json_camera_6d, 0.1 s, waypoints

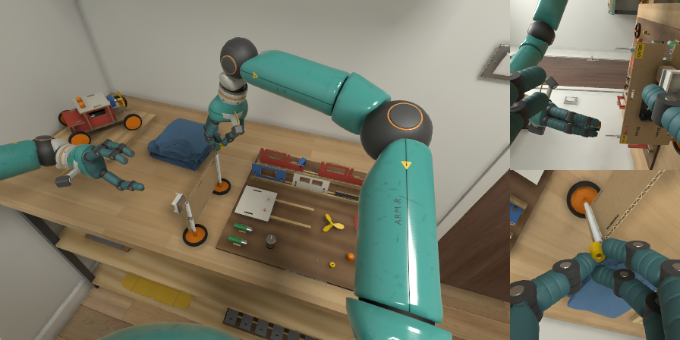R -85 -73 681, -24 58 78, -91 15 -39, 0, tips 0 -8 145, 12 13 147, -12 4 145. L -276 5 596, 96 21 -19, -2 71 70, 77, tips 0 48 145, 12 -47 147, -12 -46 146. Base. Camera 621, 3 -71 -71
{"right": {"position": [-0.085, -0.073, 0.681], "rotation": [0.339, 0.804, -0.489, -0.910, 0.148, -0.388], "gripper": 0.000, "thumb": [0.000, -0.008, 0.145], "index": [0.012, 0.013, 0.147], "middle": [-0.012, 0.004, 0.145]}, "left": {"position": [-0.276, 0.005, 0.596], "rotation": [-0.288, 0.671, -0.683, -0.016, 0.710, 0.704], "gripper": 0.077, "thumb": [0.000, 0.048, 0.145], "index": [0.012, -0.047, 0.147], "middle": [-0.012, -0.046, 0.146]}, "base": [0.000, 0.000, 0.000]}

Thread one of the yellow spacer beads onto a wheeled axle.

{"right": {"position": [-0.100, -0.083, 0.691], "rotation": [0.262, 0.824, -0.502, -0.937, 0.093, -0.337], "gripper": 0.000, "thumb": [0.000, -0.005, 0.143], "index": [0.012, 0.008, 0.145], "middle": [-0.012, 0.004, 0.145]}, "left": {"position": [-0.276, 0.005, 0.596], "rotation": [-0.280, 0.675, -0.683, -0.029, 0.705, 0.709], "gripper": 0.078, "thumb": [0.000, 0.048, 0.145], "index": [0.012, -0.047, 0.146], "middle": [-0.012, -0.047, 0.146]}, "base": [0.000, 0.000, 0.001]}
